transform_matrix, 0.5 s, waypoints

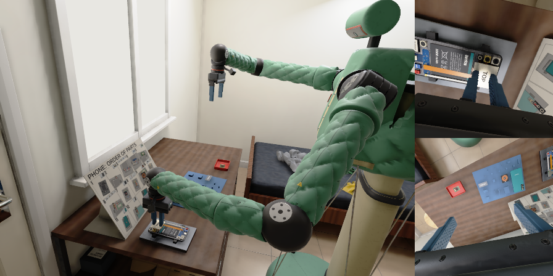R 680 81 504, 0 0 -100, 0 100 0, 110. L 717 542 46, 0 0 -100, 99 14 0, 20. Camera 262 1160 720, 36 -86 -36, -91 -41 6
right matrix: -1.000 0.000 -0.002 0.680 0.000 1.000 -0.002 0.081 0.002 -0.002 -1.000 0.504; gripper: 0.110
left matrix: -0.140 0.990 0.002 0.717 0.990 0.140 0.000 0.542 0.000 0.002 -1.000 0.046; gripper: 0.020

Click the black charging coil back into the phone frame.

right matrix: -1.000 0.000 -0.003 0.681 0.000 1.000 -0.003 0.081 0.003 -0.003 -1.000 0.504
left matrix: -0.203 0.979 -0.002 0.715 0.979 0.203 -0.002 0.521 -0.002 -0.003 -1.000 0.065
